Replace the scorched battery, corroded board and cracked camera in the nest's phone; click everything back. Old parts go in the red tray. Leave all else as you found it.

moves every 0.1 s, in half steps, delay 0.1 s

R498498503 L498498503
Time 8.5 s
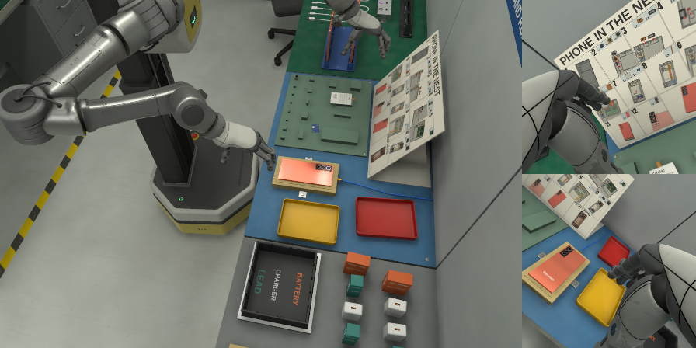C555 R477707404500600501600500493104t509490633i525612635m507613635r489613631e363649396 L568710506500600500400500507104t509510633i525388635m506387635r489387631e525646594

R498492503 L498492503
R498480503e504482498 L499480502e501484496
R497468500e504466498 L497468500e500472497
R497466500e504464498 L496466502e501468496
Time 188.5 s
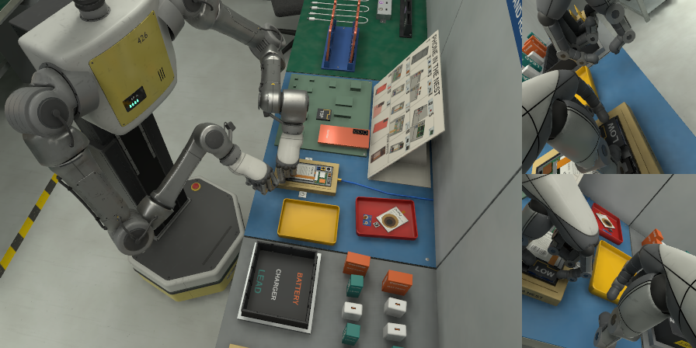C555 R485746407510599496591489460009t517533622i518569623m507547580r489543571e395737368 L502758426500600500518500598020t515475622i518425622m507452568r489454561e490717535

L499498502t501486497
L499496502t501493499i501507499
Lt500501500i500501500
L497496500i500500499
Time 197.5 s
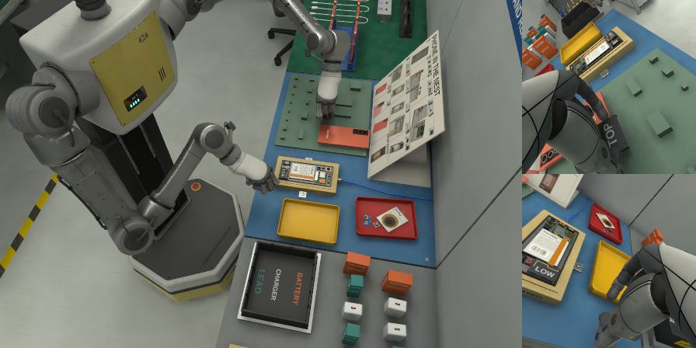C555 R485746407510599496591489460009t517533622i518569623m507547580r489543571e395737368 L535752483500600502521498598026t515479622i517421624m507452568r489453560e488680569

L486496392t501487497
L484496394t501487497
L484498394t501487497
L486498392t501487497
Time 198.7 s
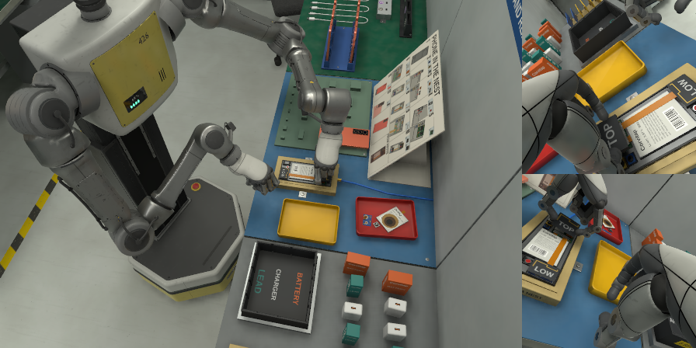C555 R485746407510599496591489460009t517533622i518569623m507547580r489543571e395737368 L529754422500600503520498598026t515478622i517421624m507452568r489453560e505706526

L497498500t500487497
Lt500487497
Lt500487497
L498504499t500487497
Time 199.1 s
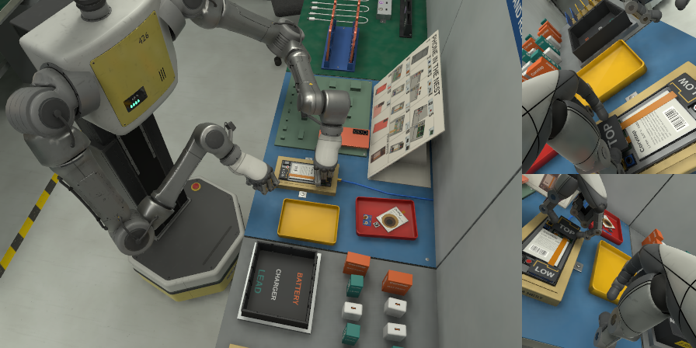C555 R485746407510599496591489460009t517533622i518569623m507547580r489543571e395737368 L529755421500600502519498598026t515479622i517421624m507452568r489453560e505706526

L498508499500500497500t500487497
L497508500t500487497
L497506500t500487497
L497508500t500487497
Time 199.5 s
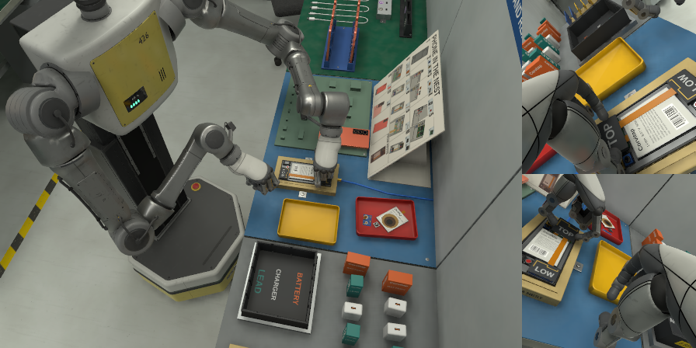C555 R485746407510599496591489460009t517533622i518569623m507547580r489543571e395737368 L529757421501600502519498598026t515479622i517421624m507452568r489453560e505707526

L497510500t500487497
L497514500t500487497
L497518500t500487497
L497520500t501486497
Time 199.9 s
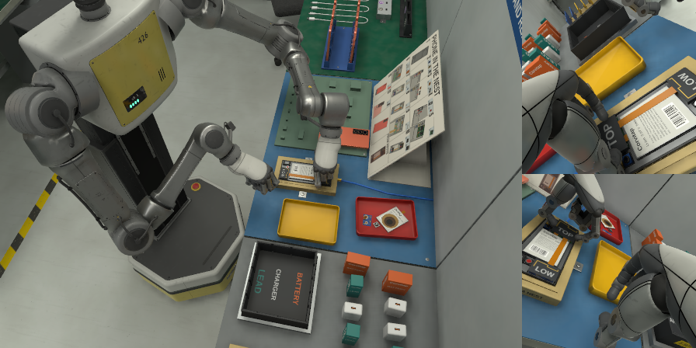C555 R485746407510599496591489460009t517533622i518569623m507547580r489543571e395737368 L529757421501600501519499598027t515480622i517422623m507452568r489453560e504707526

L498522503t501486498i502511498
Lt501485498i502512498
Lt501485498
L498514503t501485498
L498506503t501485498
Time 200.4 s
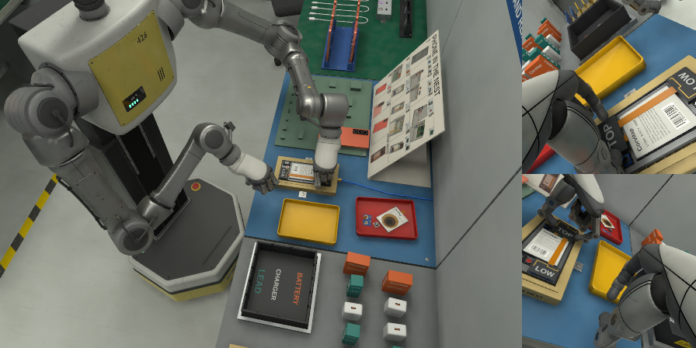C555 R485746407510599496591489460009t517533622i518569623m507547580r489543571e395737368 L529758421502600501519499598027t515481622i517422622m507452568r489453560e504708526

L498500503t501485498
L498496503502502501500t501489498i501509498
L497496500t500497499i500503499
L497496500t500501499i500501499
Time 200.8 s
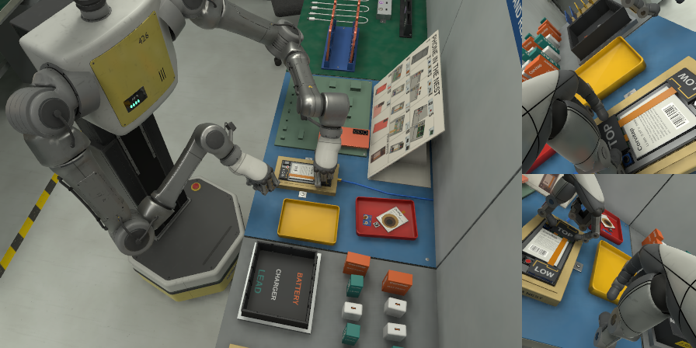C555 R485747407510599496591489460009t517533622i518569623m507547580r489543571e395737368 L529757421500600501519499598026t515479623i517421623m507452568r489453560e504707526

Lt500502499i500500499
Li500499500
Lt499503501i500499500
Lt500501500i500499500
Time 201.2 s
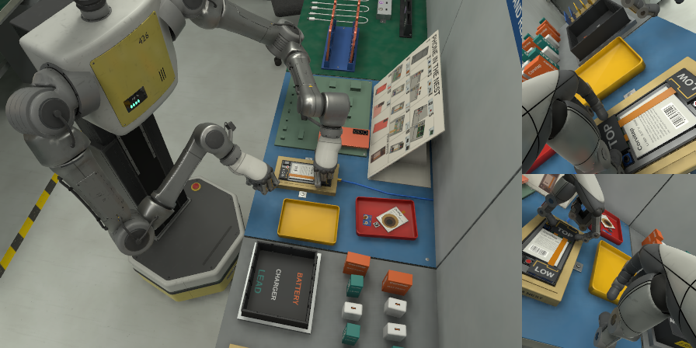C555 R485746407510599496591489460009t517533622i518569623m507547580r489543571e395737368 L529757421501600502520498598028t515481622i517421623m507452568r489453560e505707526

Li500498500m500500502r500501502
Lm500501506r500502505
Lr500503507
Li499499500m500500507r500502507
L497496500m499500506r500501506
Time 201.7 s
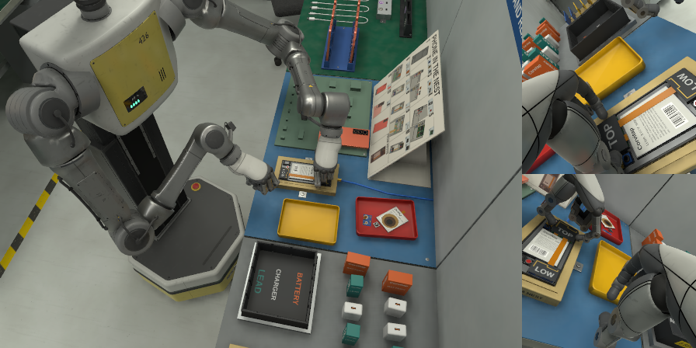C555 R485746407510599496591489460009t517533622i518569623m507547580r489543571e395737368 L529757422501600502520498598029t514482622i517419623m507453573r489456565e505707526

L502482501i500499501m499500506e502500497
L508466503
L517466507497500500500m500500502
L526476511
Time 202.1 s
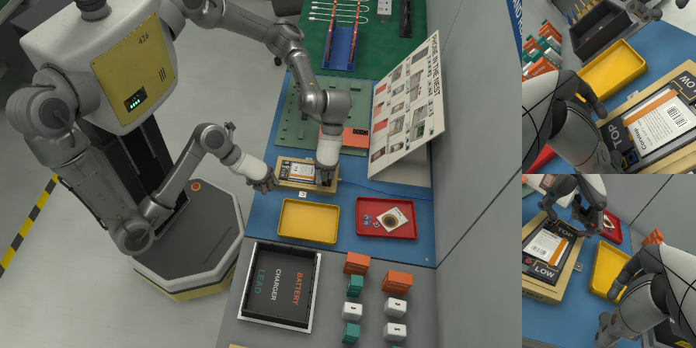C555 R485746407510599496591489460009t517533622i518569623m507547580r489543571e395737368 L530754422501600502520498598030t514482622i517418624m506453580r489457571e505706526

L519488508497502500500
hold
hold
hold
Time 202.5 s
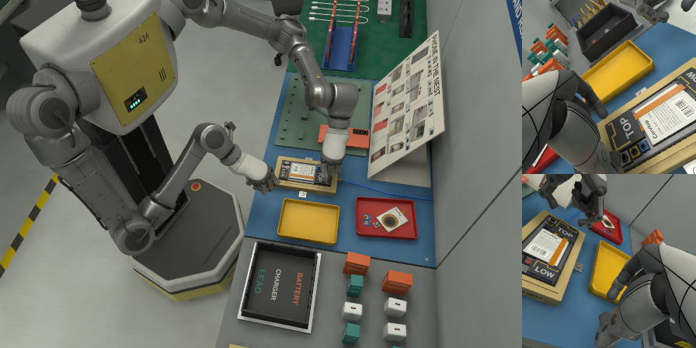C555 R485746407510599496591489460009t517533622i518569623m507547580r489543571e395737368 L534751423500600500521500598030t514482622i517418624m506453580r489457571e507704527

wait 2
Lt499501503i500496504m500500504
Lt498509510i502487510m499497523
Lt496520512i505477511m499474545
Lt495524508i505476506m500449547
Lt497519501i506488502m501440530
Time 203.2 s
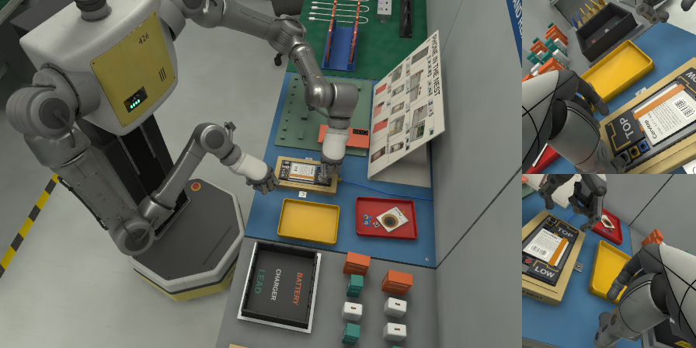C555 R485746407510599496591489460009t517533622i518569623m507547580r489543571e395737368 L534751423500600500521500598048t512491631i518403634m505449605r489457571e507704527

Lt499510499i505495500m501462510
Li503498500m501480501
hold
hold
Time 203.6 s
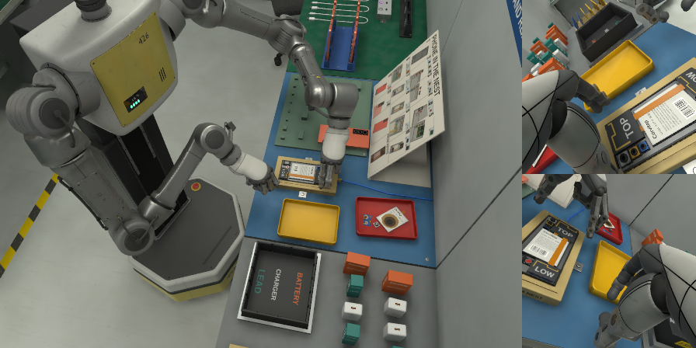C555 R485746407510599496591489460009t517533622i518569623m507547580r489543571e395737368 L534751423500600500521500598103t509510633i525389635m506392635r489457571e507704527

L504498512t501496500i500502500m500505500
L512496528t501494500i500505500
L522496545t501494500i500505500m500506500
L529496560t501495500i500505500m500505500
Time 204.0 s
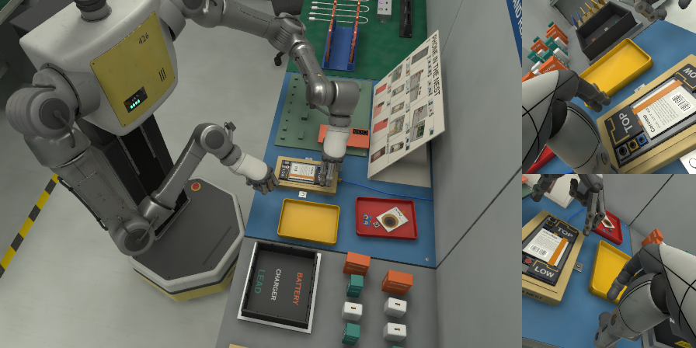C555 R485746407510599496591489460009t517533622i518569623m507547580r489543571e395737368 L535751426500600500521500598098t509506634i525391635m507392635r489457571e506703530

L534496573t500496501i500502501m500502501
L540494579t500490501i500505501m500505500r500500499
L540494582t500499500i501500500m500501500r500500501
L538496581t500494500i500503500m500503500r500500499
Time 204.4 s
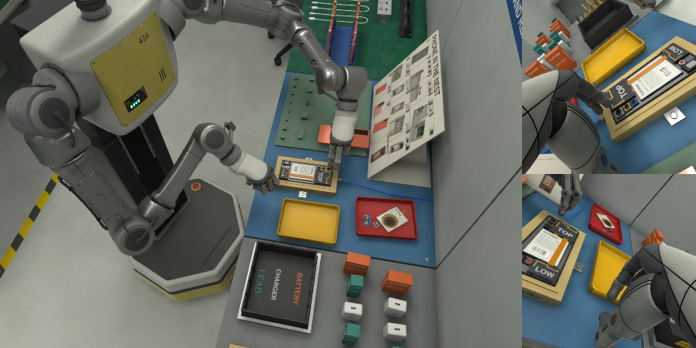C555 R485746407510599496591489460009t517533622i518569623m507547580r489543571e395737368 L543750442500600499521501598087t510499634i525395636m507397636r489457571e505697540

L536496574t499504499i500500499m500499500r500500501
L533496567
L526496550
L516496533
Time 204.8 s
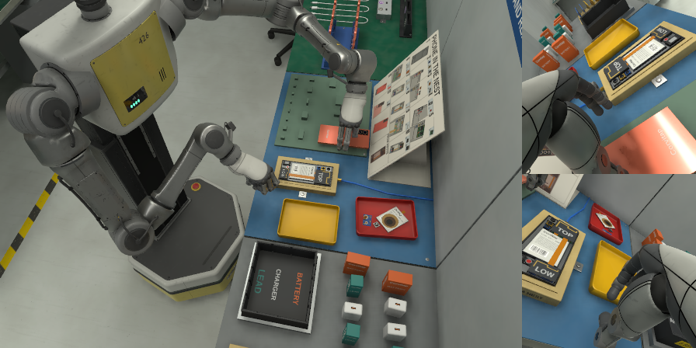C555 R485746407510599496591489460009t517533622i518569623m507547580r489543571e395737368 L552750458500600499521501598084t511499634i525398635m507398635r489457571e503691548

L506498516
hold
hold
L494510501
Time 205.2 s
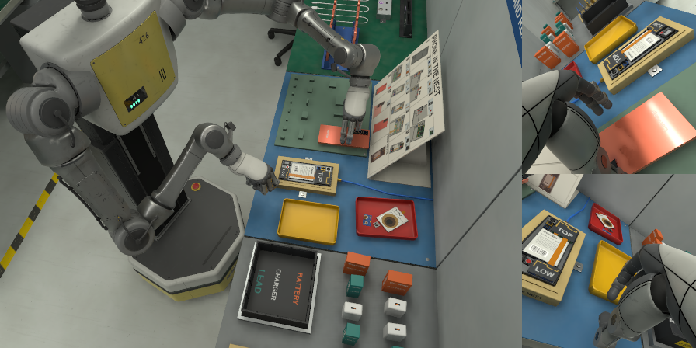C555 R485746407510599496591489460009t517533622i518569623m507547580r489543571e395737368 L554749463500600499521501598086t510500633i525397635m507398635r489457571e503689550

L492522501500498500500
L492528501
L494530501
L496524499
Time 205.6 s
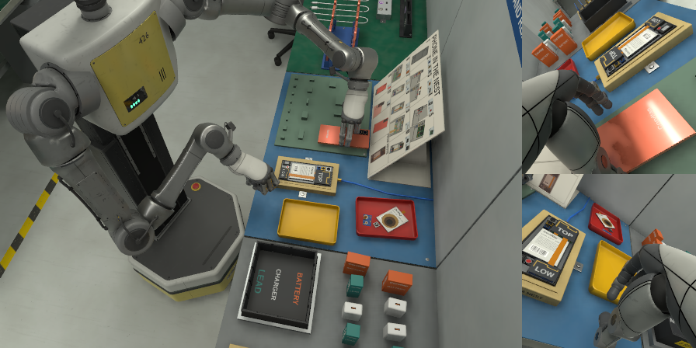C555 R485746407510599496591489460009t517533622i518569623m507547580r489543571e395737368 L553754463500600500520500598086t510500633i525397635m507398635r489457571e502691550

L497514498
L497506500
L497500500
hold
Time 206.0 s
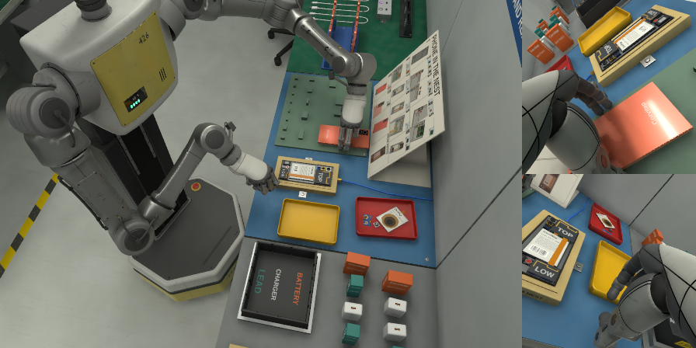C555 R485746407510599496591489460009t517533622i518569623m507547580r489543571e395737368 L553758463500600500520500598086t510500633i525397635m507398635r489457571e501693549

Lt500497500i500503500m500502500
Lt501494500i500506500m500505500
Lt501494500i500506500m500505500
Lt501494500i500506500m500505500
Lt500499500i500502500m500505500
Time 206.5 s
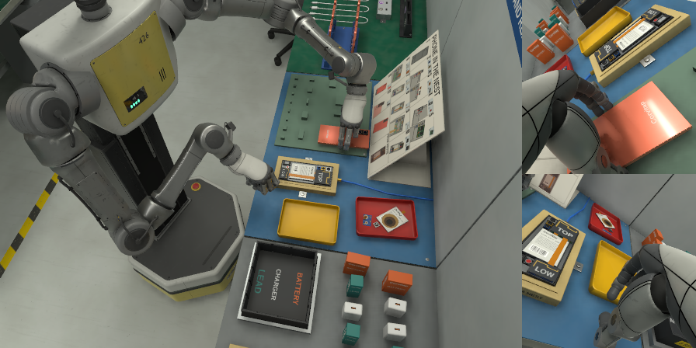C555 R485746407510599496591489460009t517533622i518569623m507547580r489543571e395737368 L553758463500600500520500598077t511496633i525402635m507402635r489457571e501693549

Lt500498500m500501500
Lt501490501i500504501m500502500r500500499
Lt501483500i500508500m500505499r500500497
Lt501479499i500510500m500508499
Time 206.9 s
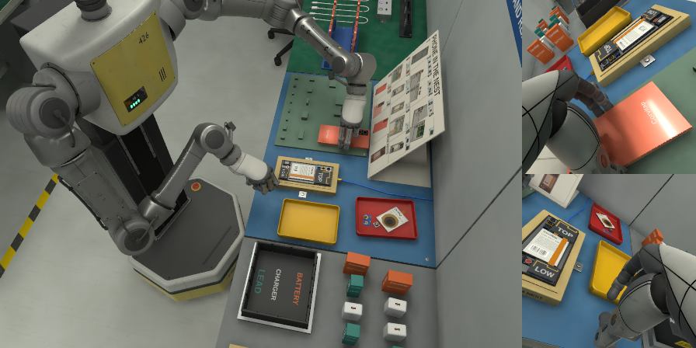C555 R485746407510599496591489460009t517533622i518569623m507547580r489543571e395737368 L553758463500600500520500598075t511494634i525403635m507403635r489457571e501693549

Lt501481499i499511500m500509499r500500497
L498496499t501481499r500500497
Lt501481499r500500497
L497494500t501481499r500500497
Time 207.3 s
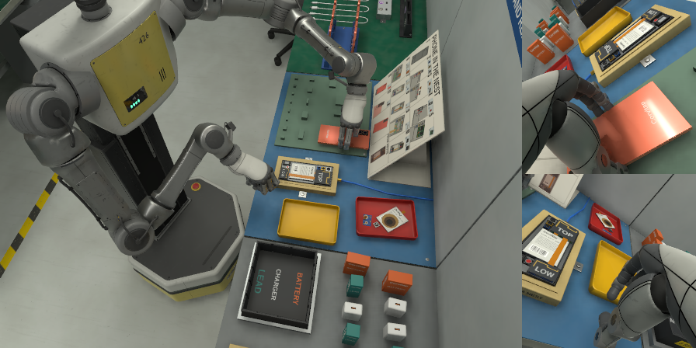C555 R485746407510599496591489460009t517533622i518569623m507547580r489543571e395737368 L553758463500600500520500598073t511493634i526404635m507403635r489457567e501693549

L497494500t501481499r500499497
L497494500t501481499r500499497
L498490499t501481499r500499497
L498486499t501481499
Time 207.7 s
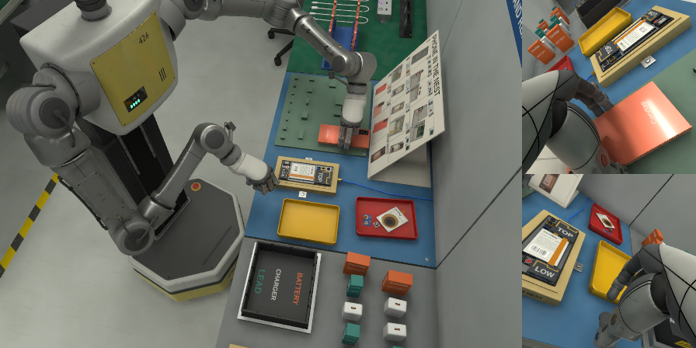C555 R485746407510599496591489460009t517533622i518569623m507547580r489543571e395737368 L553757463500600500520500598073t511493634i526404635m507403635r489456563e501693549

L496484499t501481499r500499498
L496482499t501481499
Lt501481499r500499499
L498494499t501481499r500499499
